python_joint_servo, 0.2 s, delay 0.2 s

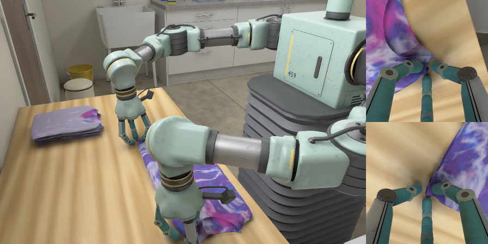R joints 87 22 -91 66 -123 111 98, 590 -150 16, -11 1 -99, 0 100 1, 20, tips 0 -18 147, 16 9 146, -16 9 146. L joints 83 34 -84 71 -132 116 88, 583 254 17, -9 0 -100, 0 100 0, 20, tips 0 18 147, 15 -9 146, -16 -9 146. Torso joints 263. Base. Camera 731 632 509, -31 -82 -49, -93 36 0
right.servo_j([1.522, 0.380, -1.593, 1.153, -2.146, 1.931, 1.717])
right.gripper.move(0.020)
right.move_thumb(0.000, -0.018, 0.147)
right.move_index(0.016, 0.009, 0.146)
right.move_middle(-0.016, 0.009, 0.146)
left.servo_j([1.457, 0.592, -1.460, 1.236, -2.298, 2.029, 1.537])
left.gripper.move(0.020)
left.move_thumb(0.000, 0.018, 0.147)
left.move_index(0.015, -0.009, 0.146)
left.move_middle(-0.016, -0.009, 0.146)
torso.move(0.263)
base.move(0.000, 0.000, 0.000)

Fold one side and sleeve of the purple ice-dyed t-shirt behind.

right.servo_j([1.520, 0.388, -1.589, 1.188, -2.151, 1.931, 1.744])
right.gripper.move(0.006)
right.move_thumb(0.000, -0.010, 0.147)
right.move_index(0.010, 0.005, 0.146)
right.move_middle(-0.010, 0.005, 0.146)
left.servo_j([1.454, 0.603, -1.456, 1.272, -2.300, 2.033, 1.559])
left.gripper.move(0.007)
left.move_thumb(0.000, 0.010, 0.147)
left.move_index(0.010, -0.005, 0.146)
left.move_middle(-0.010, -0.006, 0.146)
